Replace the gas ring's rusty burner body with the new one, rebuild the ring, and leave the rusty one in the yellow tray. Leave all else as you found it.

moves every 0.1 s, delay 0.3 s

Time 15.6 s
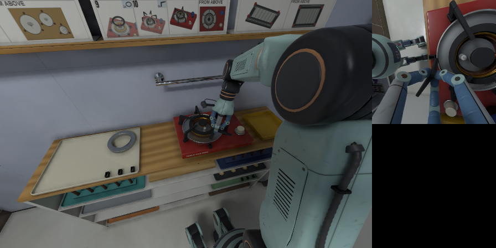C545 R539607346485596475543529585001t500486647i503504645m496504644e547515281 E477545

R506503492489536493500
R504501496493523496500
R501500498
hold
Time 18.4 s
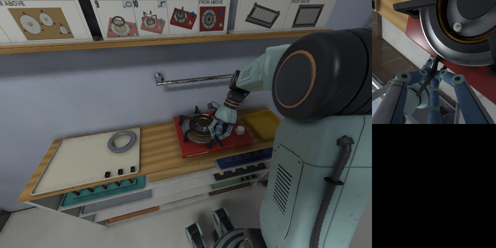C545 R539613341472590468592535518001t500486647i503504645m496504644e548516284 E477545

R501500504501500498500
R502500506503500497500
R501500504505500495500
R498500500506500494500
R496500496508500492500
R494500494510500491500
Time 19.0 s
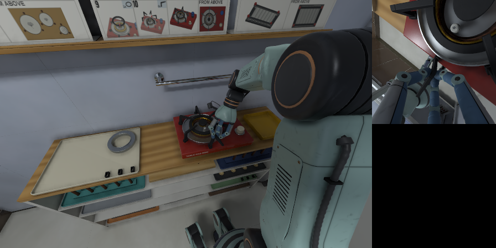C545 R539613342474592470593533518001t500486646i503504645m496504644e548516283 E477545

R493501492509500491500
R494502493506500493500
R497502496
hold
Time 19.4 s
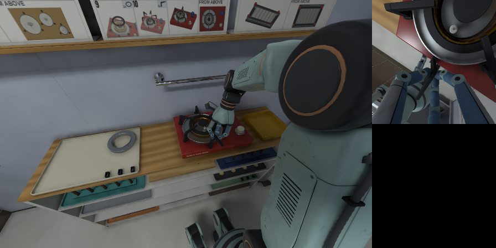C545 R538613341484597481596520521001t500486646i503504645m497504644e546513276 E477545

hold
hold
R500501499501500500500
R499503499
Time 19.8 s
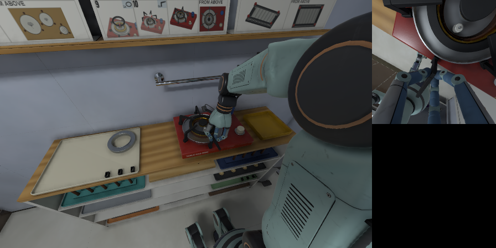C545 R537614339490599486597513522001t500486646i503504645m496504644e545511271 E477545

R499505498
R499506499t500512494i488491491m511492492
Rt500504498i496497497m504497497
Rt500499500i501501500m499501500
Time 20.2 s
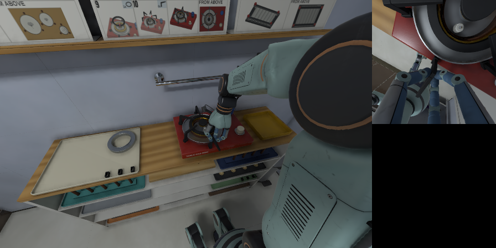C545 R536615339490599487597513522001t500486646i503504645m496504644e545511271 E477545

Rt500497500i503502500m498502500
Rt500496500i504502500m496502500
Rt500490499i512506500m489506501
Rt500493500i512505501m489505502
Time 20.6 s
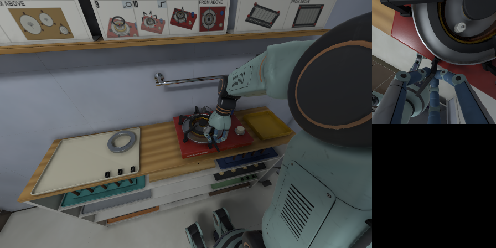C545 R536616339490599487597513522005t500483647i505505645m495505644e545511271 E477545

Rt500498500i510504501m490504502
R500498499
R500487497
R500477497500499500500
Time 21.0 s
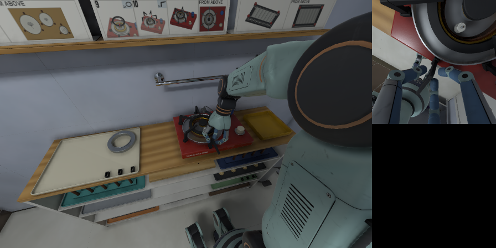C545 R536616339490599487597513522026t500475647i516510646m485510646e545511271 E477545

R502476502501493499500
R506481508501487498500
R508489513501484497500
R508496515501483496500
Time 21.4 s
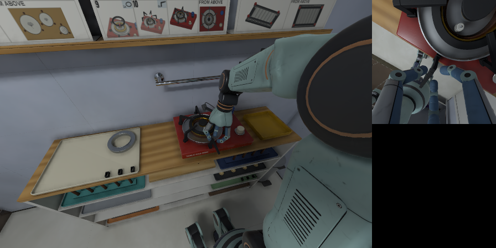C545 R536609338491599487596512524029t500477647i519511646m481511646e546510268 E477545

R508500516501482496500
R509501516501482496500
R509500516501482496500
R509500516501482496500
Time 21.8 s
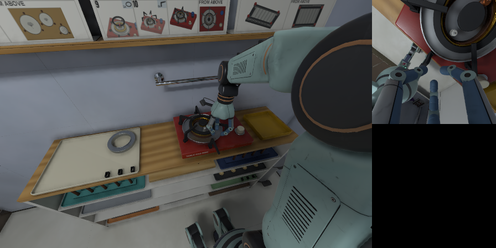C545 R540605343499599487588507547029t500477647i519511646m481511646e545511270 E477545

R509500516500482496500
R509501516499482496500
R509502516499482496500
R509503516499483496500
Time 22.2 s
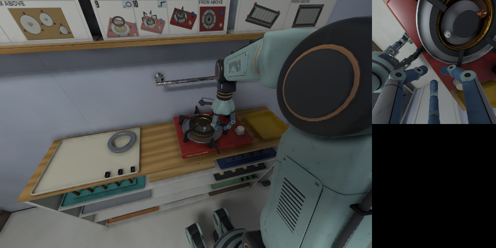C545 R544605350507599489573502569029t500477647i519511646m481511646e545513275 E477545

R509503516499483496500
R509503516499483495500
R509503515499483495500
R508503513499484496500
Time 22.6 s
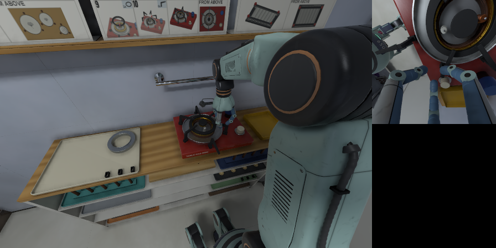C545 R549606358516598490552500586029t500477647i519511646m481511646e544516281 E477545

R504502508499490498500
R501501503
hold
hold
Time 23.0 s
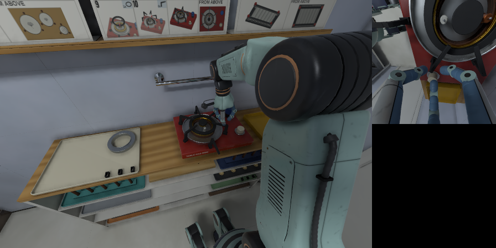C545 R552607364524597493530500595029t500477647i519511646m481511646e544518286 E477545

R504508499
R507515498501501499500
R506518498
R504516498t500505500i496498500m504498500
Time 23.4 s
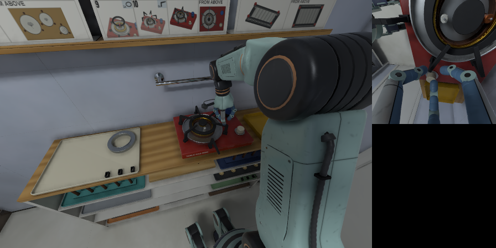C545 R553607364524597493529500596029t500477647i519511646m481511646e544518287 E477545

R502510499
R501504499t500505500i496498500m504498500
Rt500505500i496497500m504498500
Rt500505500m504498500
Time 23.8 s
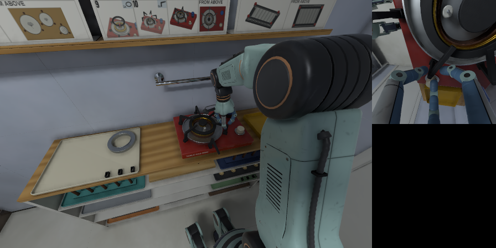C545 R555615363525597493530499595025t500479647i518511646m482510646e544519288 E477545

Rt500505500i496497500m504498500
Rt500505500i496498500m504497500
Rt500500499i500499500m504497500
Rt500499499i501500499m505497499
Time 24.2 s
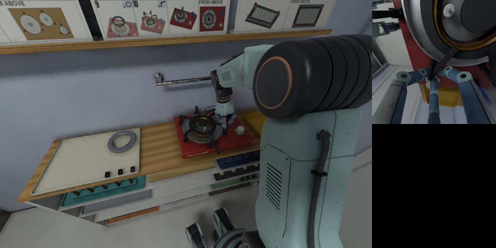C545 R555615363525597493530499595015t500485647i514508647m487508647e544519288 E477545

Rm506496499
Ri501500500
Rt500502499i499500500m501498499
Rt500508496i492495496m507495494
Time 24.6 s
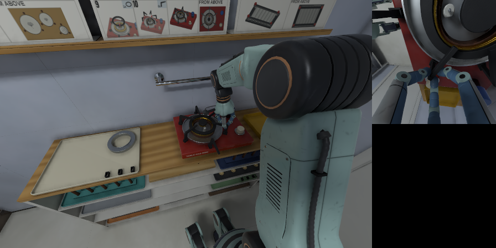C545 R555615363525597493530499595012t500484647i513507646m491506647e544519288 E477545

Rt500514493i484491491m514490489
Rt500517491i482490488m518488486
R500499500i487491491m515488489
R500493500499500500500i489491492
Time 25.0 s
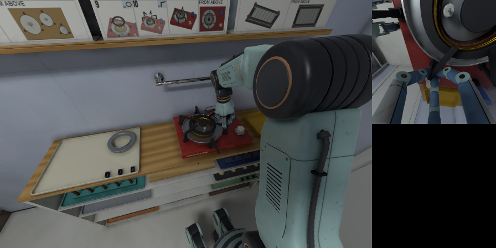C545 R555615363525597493530499595006t500485646i509506645m494505645e544519288 E477545

R500487501i487491491m514488490
R500483500m513488490
R499481499500500501500
R492480495502502502500
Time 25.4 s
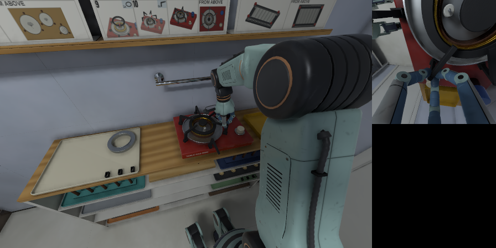C545 R555613363525597493530500595003t500486646i507505644m496505645e544519288 E477545

R483479491504504503500
R470481485506507504500
R459482482507509506500
R454484482505510507500
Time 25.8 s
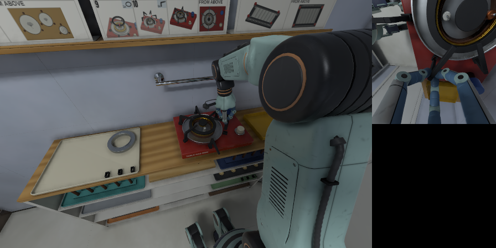C545 R553605362523597494532498595003t500486646i507505644m496505645e544517284 E477545

R452487484503511507500m512487490
R451489486502511507500
R450489486502511507500
R450491487500511507500
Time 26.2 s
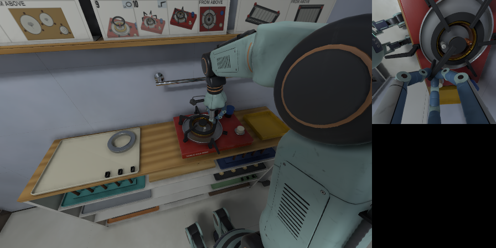C545 R535598355515599500544493589003t500486646i507505644m496505645e543512274 E477545

R450494488498511506500
R448498490497511506500
R448503490496511505500m511487490
R449509491494511505500
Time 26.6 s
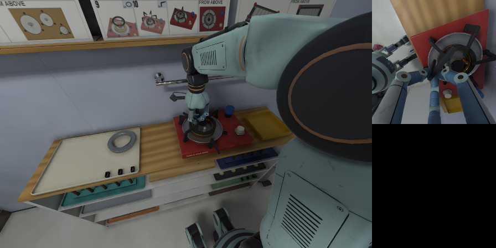C545 R513594349506600501559496581003t500486646i507505644m495504645e542511270 E477545

R450514492493511504500
R450516493492510504500m516489488
R449517493492510504500
R450517492492511504500
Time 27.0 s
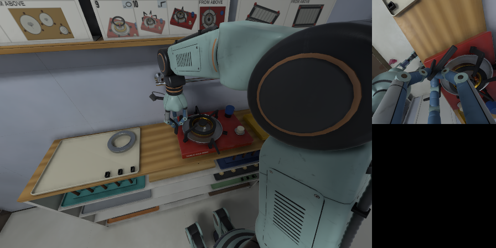C545 R491596345499600494571505570003t500486646i507505644m495504645e536514275 E477545

R450517491492511503500
R451517490492510503500
R452517488492510503500
R455516481492511503500
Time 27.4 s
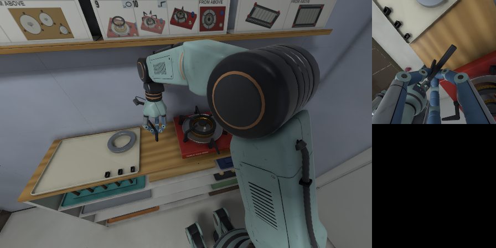C545 R469603341492598483581516556003t500486646i507505644m496505645e526521284 E477545

R457516475491511502500
R458517471491510502500
R459517471491509502500
R461516471491509501500
